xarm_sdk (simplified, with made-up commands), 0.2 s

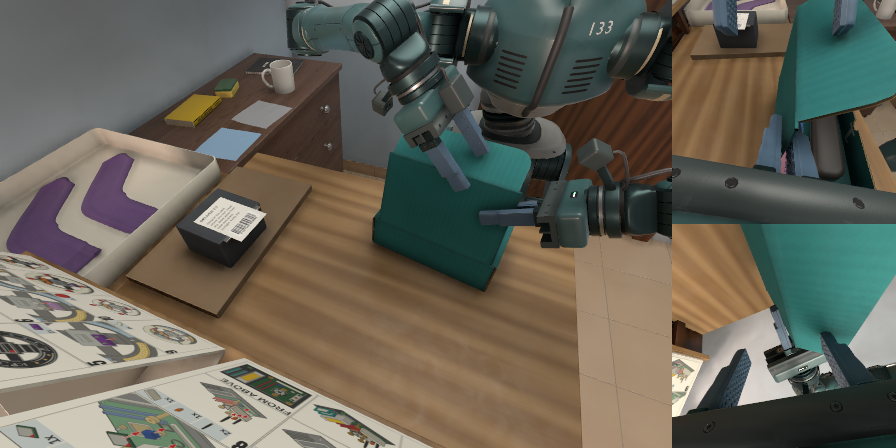R 488 -103 240, 9 65 -75, -98 20 6, 75. L 493 -54 158, -13 -87 -47, -95 24 -18, 7. Base. Camera 903 -121 526, -62 -29 -73, -37 93 -5
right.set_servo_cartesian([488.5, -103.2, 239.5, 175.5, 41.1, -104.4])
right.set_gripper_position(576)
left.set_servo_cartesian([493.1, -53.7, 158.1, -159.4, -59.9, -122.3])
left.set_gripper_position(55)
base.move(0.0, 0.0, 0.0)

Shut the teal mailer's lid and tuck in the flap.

right.set_servo_cartesian([455.8, -95.6, 209.0, 178.9, 38.0, -101.8])
right.set_gripper_position(579)
left.set_servo_cartesian([482.0, -50.5, 154.9, -143.9, -56.1, -134.4])
left.set_gripper_position(0)
base.move(0.0, -0.1, 0.0)
